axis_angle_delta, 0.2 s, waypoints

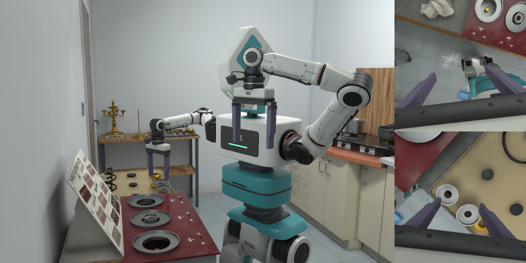R 194 -509 115, 1 0 -100, 22 -97 0, 100. L 286 200 417, 0 1 -100, 0 -100 -1, 128. Base. Camera 1086 923 638, -61 -77 -18, -78 62 -1

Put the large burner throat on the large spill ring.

right position: -4.1 -4.4 -1.2; rotation: -0.35 0.45 -0.82 1.0
left position: -0.1 0.0 -0.2; rotation: -0.95 0.32 0.01 0.5
base: 0.0 0.0 0.0
